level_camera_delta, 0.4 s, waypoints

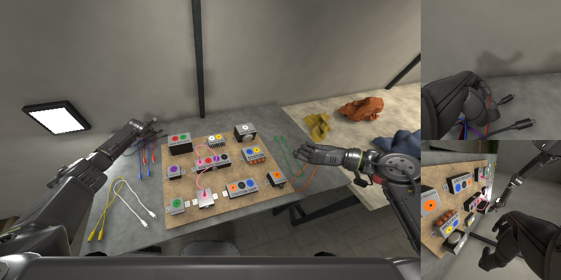R 320 401 291, -16 50 85, -98 0 -19, 23, tips 13 15 90, 13 64 92, 5 36 62, -8 33 55, -18 33 50. L -329 600 572, 32 90 29, 67 0 -74, 7, tips 15 -26 90, 15 -54 91, 5 -37 63, -8 -34 56, -18 -33 50. Base. Head 0 50. Camera 619, 0 77 64, 100 0 0

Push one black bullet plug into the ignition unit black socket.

R500500500500500500501t501499501i500500500m500500500l501500499 L519520518500484499500t500500500i500500500m500499500r500500500l500501500 B500500500 E499500
